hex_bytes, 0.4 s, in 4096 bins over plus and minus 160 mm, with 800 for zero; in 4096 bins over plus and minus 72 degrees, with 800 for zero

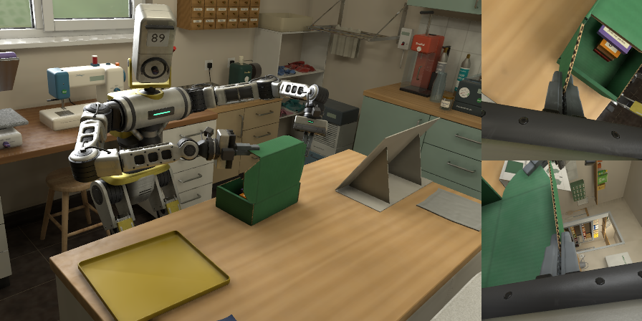R 87 521 1284, 97 3 25, 5 -100 -5, 2. L 272 583 1441, -15 88 -44, -95 1 33, 2. Base. Camera 756, 3 40 92, 100 -8 0

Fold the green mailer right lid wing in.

8077CF7FE7BB80478CFFF800800800800800800FFF800800800
